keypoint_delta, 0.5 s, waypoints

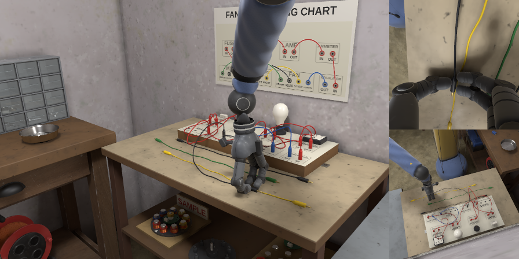R 143 492 891, 9 99 -6, 61 0 79, 9, tips 0 -17 158, 15 14 157, -15 15 159. Base. Camera 496, -1 32 95, 100 4 0

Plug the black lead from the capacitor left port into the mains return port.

R499502500504500504497500494t500501501i500501503m500493501 B500500500
